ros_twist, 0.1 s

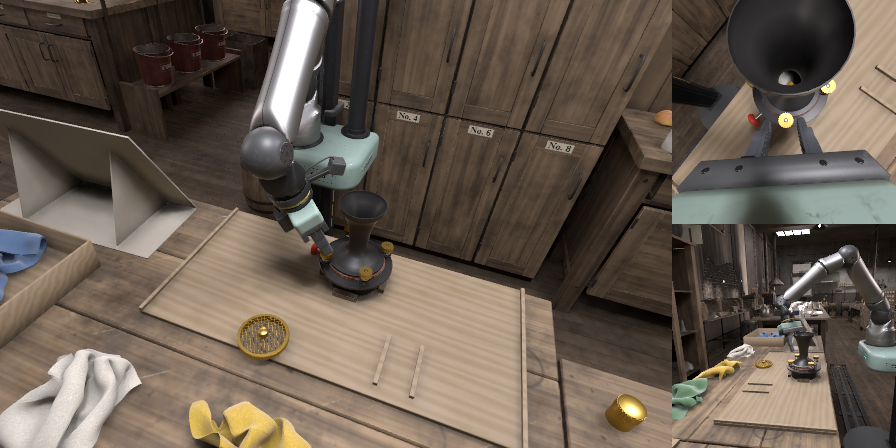R 482 263 117, -31 30 -90, 73 68 -2, 36. Camera 1011 462 610, -74 -24 -62, -36 93 6

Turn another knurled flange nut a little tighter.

twist: {linear: {x: -0.014, y: 0.020, z: -0.078}, angular: {x: 0.09, y: -0.01, z: 0.17}}
gripper: {position: 0.036}
